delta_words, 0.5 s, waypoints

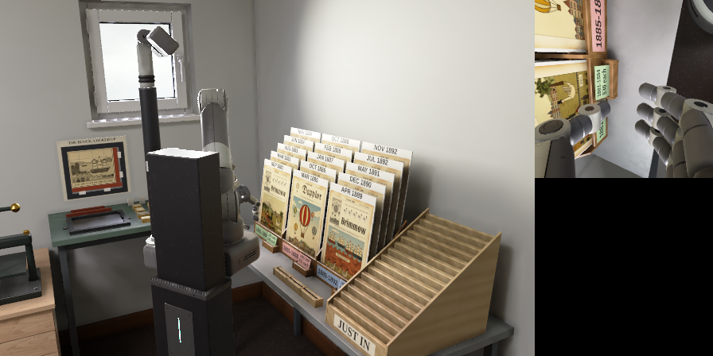R -99 660 1990, 35 92 18, -82 39 -41, 37, tips 0 -31 175, 30 29 178, 0 29 178, -30 29 178. Base. Camera 820, -1 23 97, 100 3 0

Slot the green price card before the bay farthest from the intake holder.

done
